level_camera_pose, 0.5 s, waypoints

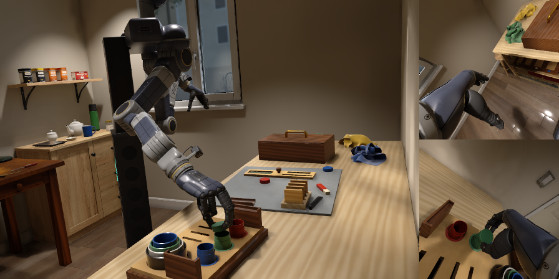R -8 343 779, 18 97 -14, 76 -23 -60, 32, tips 15 23 124, 24 71 125, 5 70 125, -10 43 56, -22 42 51. L -77 167 1907, 0 100 0, -84 0 -54, 96, tips 15 12 123, 21 -106 124, 4 -106 125, -13 -107 122, -28 -104 102. Base. Camera 432, -2 18 98, 100 9 0
R498586445518597486576477440032t500500500i500500500m500500500r500500500l500500500 L481542727500600500416500446096t500500500i500500500m500500500r500500500l500500500 B500500500

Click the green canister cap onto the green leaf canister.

R498587445518598488577479439018t503534488i498481494m501484494l501499501
